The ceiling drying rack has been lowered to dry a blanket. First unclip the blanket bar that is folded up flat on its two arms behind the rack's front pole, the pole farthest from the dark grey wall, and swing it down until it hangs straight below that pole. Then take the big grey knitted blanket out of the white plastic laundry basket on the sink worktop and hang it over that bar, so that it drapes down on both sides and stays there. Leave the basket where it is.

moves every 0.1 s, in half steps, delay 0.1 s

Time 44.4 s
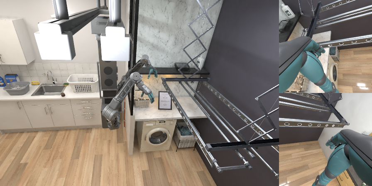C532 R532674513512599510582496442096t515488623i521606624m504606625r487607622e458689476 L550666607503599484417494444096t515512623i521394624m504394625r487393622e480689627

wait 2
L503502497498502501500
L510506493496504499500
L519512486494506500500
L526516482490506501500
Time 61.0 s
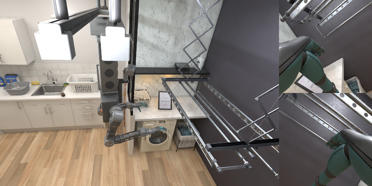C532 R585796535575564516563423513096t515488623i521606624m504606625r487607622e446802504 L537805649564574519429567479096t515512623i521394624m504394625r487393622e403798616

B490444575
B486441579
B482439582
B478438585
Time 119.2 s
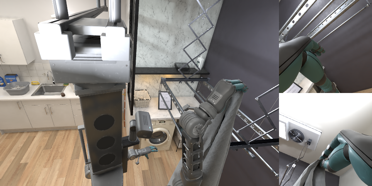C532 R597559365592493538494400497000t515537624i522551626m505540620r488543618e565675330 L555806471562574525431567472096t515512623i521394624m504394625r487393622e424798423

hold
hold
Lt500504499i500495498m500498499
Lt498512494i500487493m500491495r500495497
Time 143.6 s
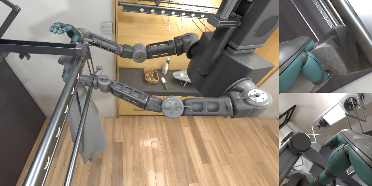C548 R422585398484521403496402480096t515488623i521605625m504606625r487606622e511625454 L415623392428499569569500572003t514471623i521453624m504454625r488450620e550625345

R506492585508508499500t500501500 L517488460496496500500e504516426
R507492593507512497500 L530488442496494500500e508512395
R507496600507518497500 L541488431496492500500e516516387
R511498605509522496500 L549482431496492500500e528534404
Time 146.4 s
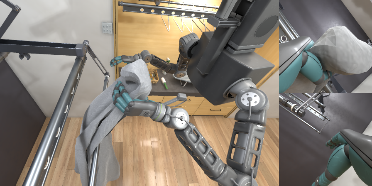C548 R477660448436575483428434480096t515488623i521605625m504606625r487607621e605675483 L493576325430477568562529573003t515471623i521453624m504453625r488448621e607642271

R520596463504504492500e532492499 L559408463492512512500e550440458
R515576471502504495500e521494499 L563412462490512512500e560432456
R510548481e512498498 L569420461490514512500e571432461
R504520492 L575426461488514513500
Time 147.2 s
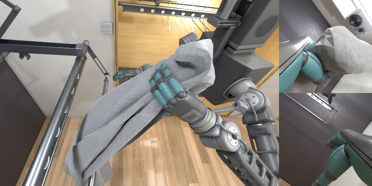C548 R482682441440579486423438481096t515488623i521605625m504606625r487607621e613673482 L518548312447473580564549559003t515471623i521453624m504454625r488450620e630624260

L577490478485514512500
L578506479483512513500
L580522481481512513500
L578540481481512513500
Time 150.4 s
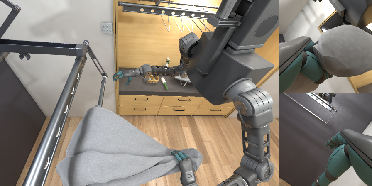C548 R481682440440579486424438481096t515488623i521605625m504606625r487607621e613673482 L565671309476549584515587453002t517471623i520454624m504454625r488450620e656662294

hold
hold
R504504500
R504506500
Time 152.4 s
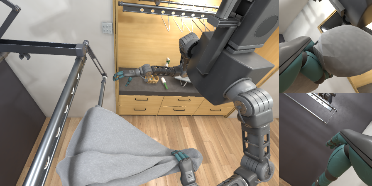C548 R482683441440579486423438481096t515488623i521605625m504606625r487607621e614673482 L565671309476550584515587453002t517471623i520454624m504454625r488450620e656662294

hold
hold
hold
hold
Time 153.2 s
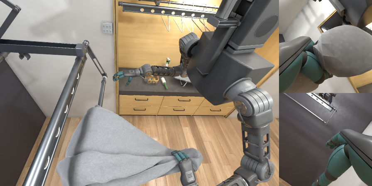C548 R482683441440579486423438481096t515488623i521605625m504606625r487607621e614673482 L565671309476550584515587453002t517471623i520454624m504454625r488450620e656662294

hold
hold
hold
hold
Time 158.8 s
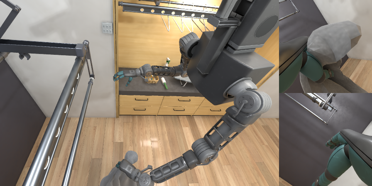C548 R482683441440579486423438481096t515488623i521605625m504606625r487607621e614673482 L495748314462588528575547454001t519471624i520454624m504455625r488449620e602673314

hold
Lr500503499
hold
hold
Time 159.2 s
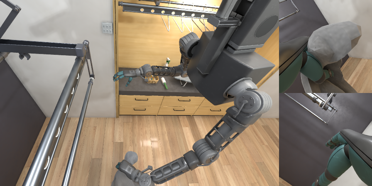C548 R482683441440579486423439481096t515488623i521605625m504606625r487607621e614673482 L496747313462589527576546454001t519471624i520454624m504456624r488450620e603673313

hold
hold
L508472493497504503500
L526450490500510504500
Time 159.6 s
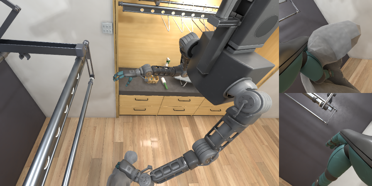C548 R482683441440579486423439481096t515488623i521605625m504606625r487607621e614673482 L495747314462588527575547454001t519471624i520454624m504456625r488450620e603673313

L547424489503516507500r501503499
L558404489506520511500
L565396491509522514500
L564386489509524514500
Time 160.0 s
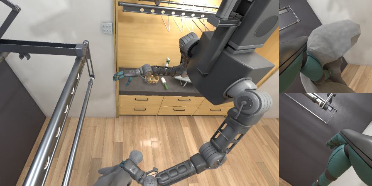C548 R482683441440579486423439481096t515488623i521605625m504606625r487607621e614673482 L503735313460585535568553450001t519471624i520454624m504456625r488451620e615674309

L564386489509524514500
L562388490510524515500
L560392490512522515500
L559392491513520512500r500503499e542492482
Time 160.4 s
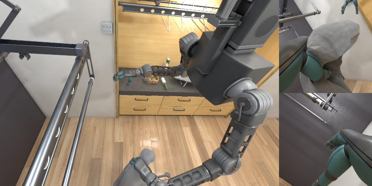C548 R482683441440579486423439481096t515488623i521605625m504606625r487607621e614673482 L517715312459577548555563445001t519471624i520454624m504456624r489451620e628673302

L555388492515518511500e539492485
L553388493517516511500e537488484
L550388492518514508500r500503499e536484482
L548388493521512505500e535486485
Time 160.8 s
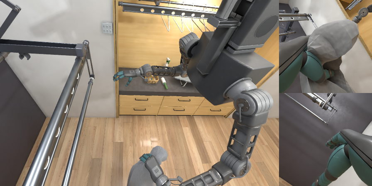C548 R482683441440579486423439481096t515488623i521605625m504606625r487607621e614673482 L529694311461568562543573447001t520471624i520454624m504457624r488453620e637671299

L547388493522510502500e534488487
L547388493524508502500r501503499e534488489
L547386493523506500500
L547388493523506500500
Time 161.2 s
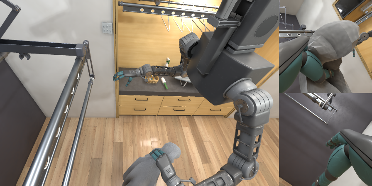C548 R482683441440579486423439481096t515488623i521605625m504606625r487607621e614673482 L539673311465556575539581457001t520471624i520454624m504457624r488454620e644668297

L546388491523506500500
L546388491523506500500e527492503
L547388493523506500500e524494506
L545388494525506499500e523494504
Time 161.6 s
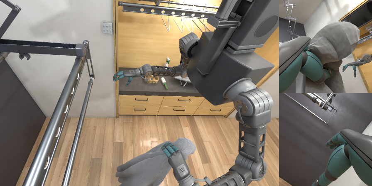C548 R482683441440579486423439481096t515488623i521605625m504606625r487607621e614673482 L549651310469543585539587470000t520471624i520454624m504457624r489456619e651666296

L540388493525504497500
L536386493524502495500
L532382494521500494500
L528382494521500494500
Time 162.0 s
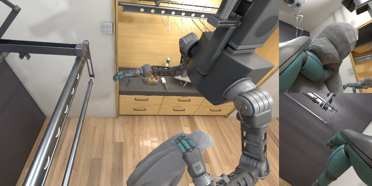C548 R482683441440579486423439481096t515488623i521605625m504606625r487607621e614673482 L557631310472529591540590483000t519471624i520454624m504457624r489456619e655664296

L523382493521498492500e510492492
L519382493522496492500
L517380494522496490500i498523487
L517380494522496490500
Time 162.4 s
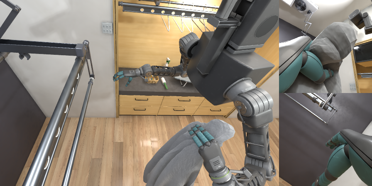C548 R482683441440579486423439481096t515488623i521605625m504606625r487607621e614673482 L563605309472515595546589500000t519471624i520454624m504457624r489456619e658661294

L514382493522494490500e515466467
L512382493522494490500e528444455
L504384494519494489500i498523487e536420442
L496384495519496489500e534408438
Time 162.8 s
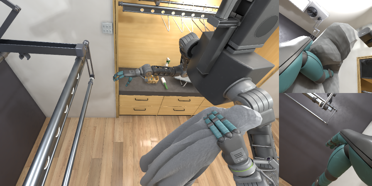C548 R482683441440579486423438481096t515488623i521605625m504606625r487607621e614673482 L566581308470502595553584515000t519471624i520454624m504457624r489456619e661654287

L487386494519494489500e519412442
L480388492519494489500t503456477e510412447
L474392493519492489500e500408449
L466396494517492489500e490404450
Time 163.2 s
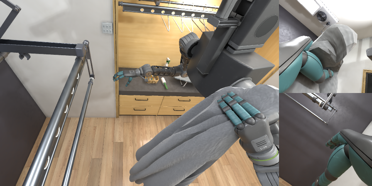C548 R482683441440579486423439481096t515488623i521605625m504606625r487607621e614673482 L564559307466492594559576527000t518471624i520455624m504456624r489456619e665635275

L459400494517492489500e479410455
L453404494515492490500e463418458
L445412495513492489500e454424462
L437422496511492489500e449424466
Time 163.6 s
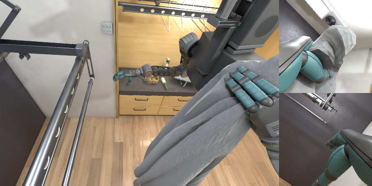C548 R482683441440579486423439481096t515488623i521605625m504606625r487607621e614673482 L556539306461484591563567539000t518471624i520454624m504456624r489456619e661617266

L428432495510492492500e445418472
L425446494508494493500
L432474496507494495500
L449508496503496497500
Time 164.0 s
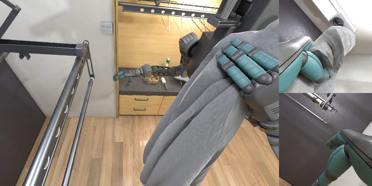C548 R482683441440579486423438481096t515488623i521605625m504606625r487607621e614673482 L543526305456480588565561546000t518470623i520454624m504456624r489456619e651602260

L474538499500500500500
L498554501498502501500
L514562503497504503500
L520566503493506505500
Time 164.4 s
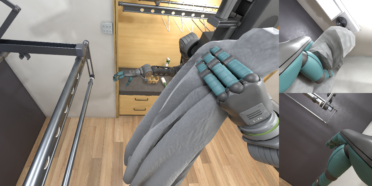C548 R482683441440579486423439481096t515488623i521605625m504606625r487607621e614673482 L536532304455479587565560547000t518470623i520454624m504456624r489456619e649602260

L529566504489506506500
L540568504488506507500
L551566506485508510500
L556566507483510513500
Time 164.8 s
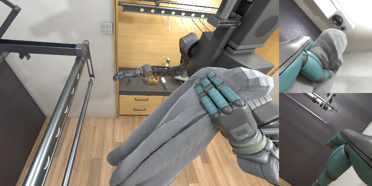C548 R482683441440579486423439481096t515488623i521605625m504606625r487607621e614673482 L543547304459481589563565542000t518470623i520454624m504456624r489456619e655614263

L560566507481510513500
L560568507481510513500
L558572506481510513500
L553578506481510513500
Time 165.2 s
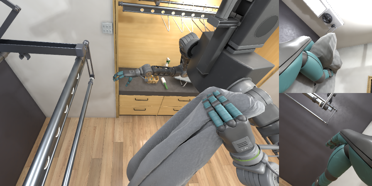C548 R482683441440579486423439481096t515488623i521605625m504606625r487607621e614673482 L555562306466487593558575531000t518470623i520454624m504456623r489456619e665625270

L549586505480508514500
L543590505480508514500
L536596504479508512500
L529600502479508512500
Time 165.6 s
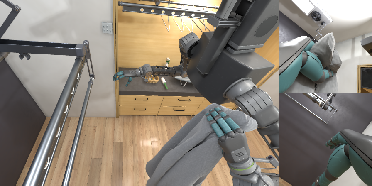C548 R482683441440579486423439481096t515488623i521605625m504606625r487607621e614673482 L566581308472495596552583519000t518470624i520454624m504457623r489456619e673633279

L524604502479508512500
L520604503479506512500e507502508
L518604504477506513500
L514604503475506514500
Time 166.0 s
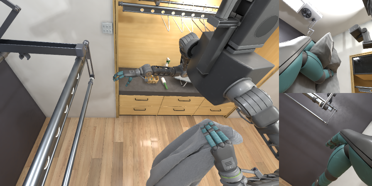C548 R482683441440579486423439481096t515488623i521605625m504606625r487607621e614673482 L571603308476504597545589507000t519471624i520454624m504457623r489456619e677636284

L507606502475506514500
L503606501473506512500
L495604504469504514500
L489604504467504514500
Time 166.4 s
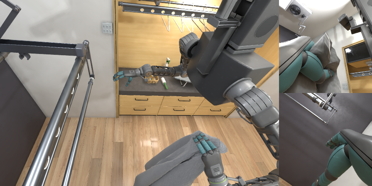C548 R482683441440579486423439481096t515488623i521605625m504606625r487607621e614673482 L574624309478513597538592496000t519471624i520454624m505458623r489456619e675638284

L482602504465502515500
L480598503464502513500
L484580502470502511500
L487558500476502509500
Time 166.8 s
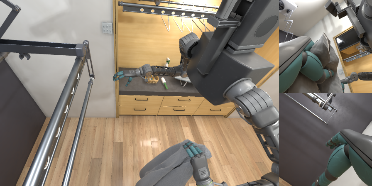C548 R482683441440579487423439481096t515488623i521605625m504606625r487607621e614673482 L571650311477531592528593476000t520471624i520454624m505458623r489456619e669641281

L493528498482500504500
hold
hold
hold
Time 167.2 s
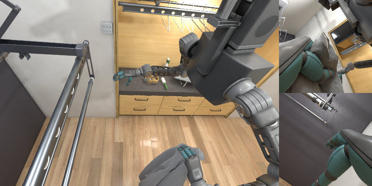C548 R482683441440579486423439481096t515488623i521605625m504606625r487607621e614673482 L569659311476537590524592469000t520471624i520454624m505458623r489456619e666642280

hold
hold
hold
hold
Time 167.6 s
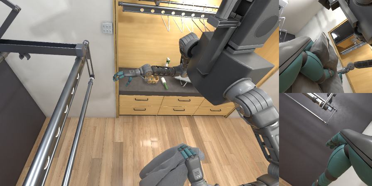C548 R482683441440579486423439481096t515488623i521605625m504606625r487607621e614673482 L569659311476537590525592468000t520471624i520454624m505458623r489456619e666642280

hold
hold
hold
hold
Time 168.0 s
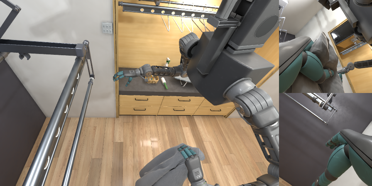C548 R482683441440579486423439481096t515488623i521605625m504606625r487607621e614673482 L569659311476537590525592468000t520471624i520454624m505458623r489456619e666642280

hold
hold
hold
hold
